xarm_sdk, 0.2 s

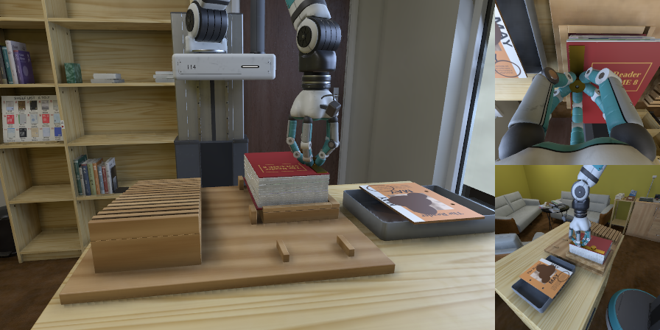R 541 230 130, 0 0 -100, -78 -62 0, 18, tips 0 -18 146, 17 -5 146, 10 14 146, -10 14 146, -17 -5 146. Base. Camera 1215 17 303, -96 10 -26, 10 99 -1
arm.set_servo_cartesian([540.8, 229.9, 129.9, 179.9, -0.2, -51.4])
arm.set_gripper_position(99)
arm.move_thumb(0.0, -17.8, 146.2)
arm.move_index(17.3, -5.2, 146.0)
arm.move_middle(10.1, 13.7, 146.2)
arm.move_ring(-9.8, 13.7, 145.8)
arm.move_little(-17.2, -4.7, 145.7)
base.move(0.0, 0.0, 0.0)

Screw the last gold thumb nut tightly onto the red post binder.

arm.set_servo_cartesian([541.4, 230.0, 130.8, 179.9, -0.4, -52.4])
arm.set_gripper_position(21)
arm.move_thumb(0.0, 1.2, 135.2)
arm.move_index(-6.7, 0.9, 131.1)
arm.move_middle(-6.9, -4.3, 131.2)
arm.move_ring(5.2, -5.3, 130.8)
arm.move_little(4.8, -1.8, 132.7)
base.move(-0.2, -0.1, 0.0)
